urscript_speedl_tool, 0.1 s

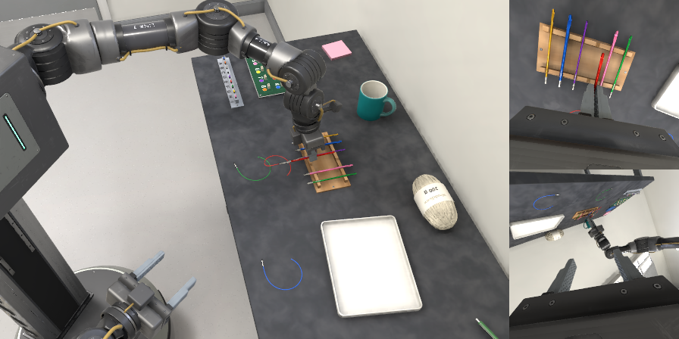R -178 849 433, 55 22 81, -78 -22 59, 69. L 124 1010 849, 16 99 1, 26 -3 -96, 3. Camera 1081, -2 78 62, 100 3 0

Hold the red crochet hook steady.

speedl(in_tool([0.016, 0.046, 0.067, 0.41, 0.29, 0.51]), a=5) # right
rq_move(108) # right
speedl(in_tool([-0.142, 0.095, -0.083, -0.24, -0.30, -0.36]), a=5) # left
rq_move(255) # left
